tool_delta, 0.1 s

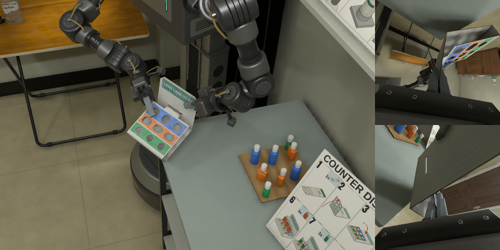R -100 981 1012, 34 27 -90, -20 -92 -35, 2. L 19 918 993, -66 58 47, -64 -11 -76, 1. Base. Camera 1964, 1 71 70, 100 -2 0

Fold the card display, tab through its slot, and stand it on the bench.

R500499499499500500498 L500510502508500490499 B500500500
